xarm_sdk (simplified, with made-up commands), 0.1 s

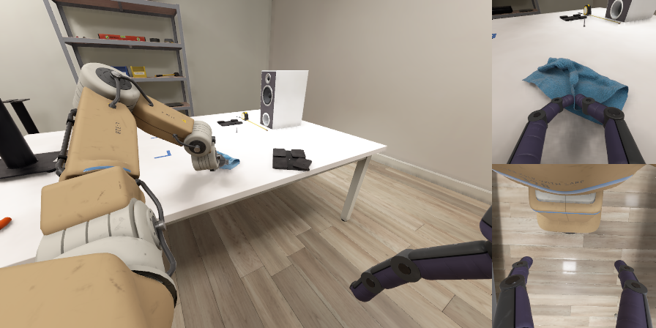R 316 44 187, -16 0 -99, 0 100 0, 126, tips 0 -74 146, 0 74 147. L 383 737 18, 39 77 -50, 89 -45 1, 0, tips 0 9 146, 0 -7 146. Camera 178 84 361, 41 79 -46, 89 -46 0
right.set_servo_cartesian([316.3, 43.6, 186.5, 180.0, -9.5, -179.9])
right.set_gripper_position(850)
right.move_thumb(0.0, -74.4, 146.1)
right.move_index(0.0, 73.6, 146.7)
left.set_servo_cartesian([382.6, 736.7, 17.7, 178.9, -60.0, 64.4])
left.set_gripper_position(0)
left.move_thumb(0.0, 8.7, 145.7)
left.move_index(0.0, -6.9, 146.1)

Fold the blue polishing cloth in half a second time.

left.set_servo_cartesian([387.1, 728.5, 21.9, 171.1, -59.9, 75.8])
left.move_thumb(0.0, 1.0, 142.7)
left.move_index(0.0, 5.1, 141.1)
